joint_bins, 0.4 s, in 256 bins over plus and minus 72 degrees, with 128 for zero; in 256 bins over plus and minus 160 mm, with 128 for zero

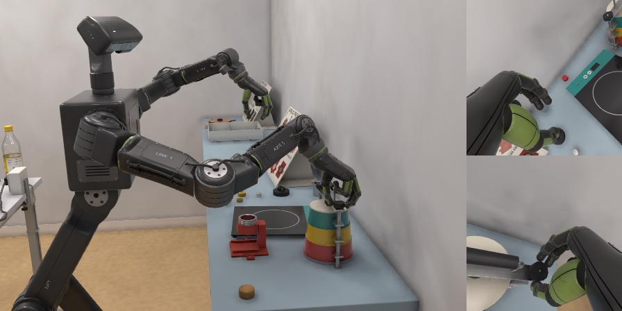R joints 71 26 -57 75 35 -87 55, 653 -192 193, 0 0 -100, 95 -32 0, 29, tips 15 25 124, 24 69 125, 6 68 125, -10 40 61, -22 40 55. L joints 110 70 -88 106 -89 73 -162, 486 306 342, 0 1 -100, -94 34 0, 35, tips 15 -22 125, 24 -71 125, 6 -71 125, -10 -41 66, -21 -39 59. Torso joints 459. Base. Camera 310 -1429 664, 5 96 -26, 100 -6 -3

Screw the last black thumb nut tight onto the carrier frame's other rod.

130 137 132 114 181 155 33 78 128 127 128 128 128 128 128 128 128 128 128 130 129 128 129 128 128 128 128 128 128 128 92 128 128 128 128 128 128 128 128 128 128 128 128 128 128 128 128 128 128 128
